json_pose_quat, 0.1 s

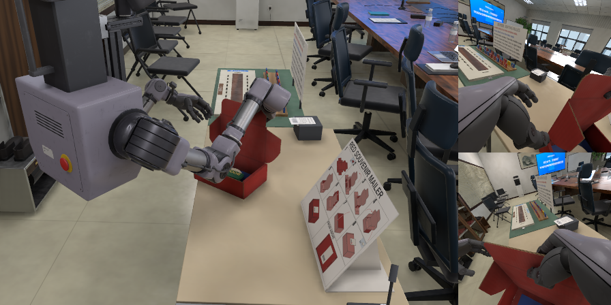R 655 -18 1025, -22 68 -69, 97 20 -12, 0, tips 15 39 124, 21 50 125, 5 50 125, -11 49 121, -28 48 108. L 627 185 978, 6 -76 -64, -100 -8 0, 59, tips 15 -10 124, 24 -84 125, 5 -84 125, -14 -84 122, -36 -85 109. Base. Camera -505 -918 1664, 67 57 -47, 65 -76 1
{"right": {"position": [0.655, -0.018, 1.025], "rotation": [0.334, -0.601, -0.698, -0.202], "gripper": 0.000, "thumb": [0.015, 0.039, 0.124], "index": [0.021, 0.050, 0.125], "middle": [0.005, 0.050, 0.125], "ring": [-0.011, 0.049, 0.121], "little": [-0.028, 0.048, 0.108]}, "left": {"position": [0.627, 0.185, 0.978], "rotation": [0.288, 0.665, -0.616, 0.310], "gripper": 0.059, "thumb": [0.015, -0.010, 0.124], "index": [0.024, -0.084, 0.125], "middle": [0.005, -0.084, 0.125], "ring": [-0.014, -0.084, 0.122], "little": [-0.036, -0.085, 0.109]}, "base": [0.000, 0.000, 0.000]}

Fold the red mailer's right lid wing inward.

{"right": {"position": [0.655, -0.018, 1.022], "rotation": [0.335, -0.601, -0.697, -0.201], "thumb": [0.020, 0.076, 0.103], "index": [0.019, 0.028, 0.114], "middle": [0.005, 0.042, 0.120], "ring": [-0.010, 0.042, 0.118], "little": [-0.029, 0.048, 0.108]}, "left": {"gripper": 0.060, "little": [-0.036, -0.084, 0.109]}}
